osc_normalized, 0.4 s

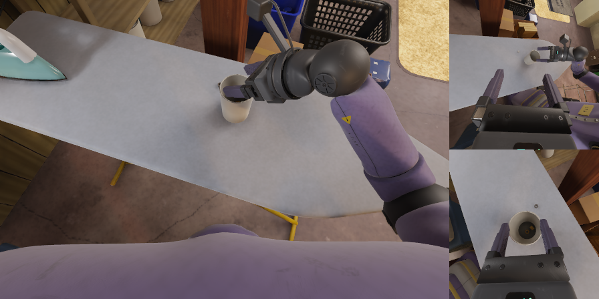R 411 -32 773, 47 59 -66, 78 -63 1, 53. L 378 197 964, 48 -63 -61, -56 -76 34, 68. Camera 137 1 1097, 39 0 -92, -1 -100 0

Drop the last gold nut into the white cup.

[-0.183, -0.225, 0.265, 0.011, 0.003, 0.000, -1.00, 0.000, 0.000, 0.000, 0.000, 0.000, 0.000, -1.00]
